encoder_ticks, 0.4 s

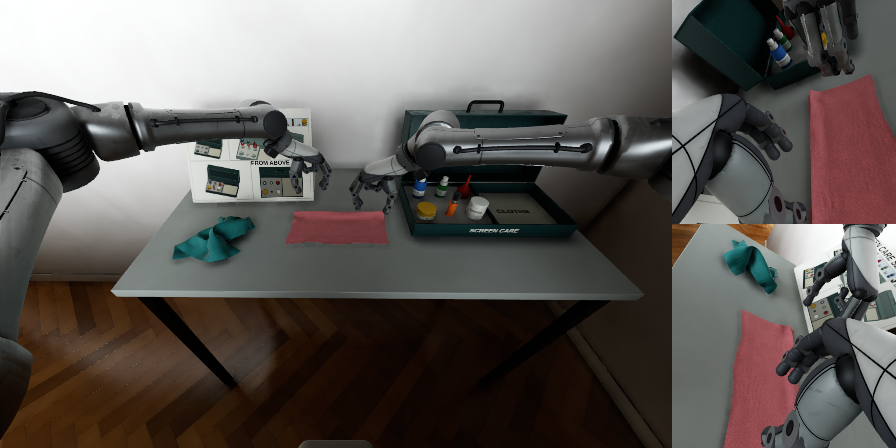R joints 89 60 -85 109 97 -41 0, 649 -96 124, 0 0 -100, 41 91 0, 56, tips 13 15 134, 25 87 136, 7 87 135, -11 44 71. L joints 91 48 -86 85 110 -44 -16, 740 73 125, 0 0 -100, -41 91 -1, 56, tips 13 -15 134, 26 -87 135, 7 -87 135, -11 -44 71. Torso joints 669. Base. Head 0 42. Camera 140 0 524, 74 0 -67, 0 -100 0
3057,2727,1081,3289,3151,1579,2053,56,13,15,134,25,87,136,7,87,135,-11,44,71,3089,2590,1071,3018,3301,1544,1867,56,13,-15,134,26,-87,135,7,-87,135,-11,-44,71,669,0,0,2048,2048,2526

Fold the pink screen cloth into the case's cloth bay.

3016,2609,1132,3178,3250,1525,1816,56,13,15,134,25,87,136,7,87,135,-11,44,72,3036,2471,1152,2874,3357,1445,1646,56,13,-14,134,26,-87,135,7,-87,135,-11,-44,71,669,0,0,2048,2048,2524
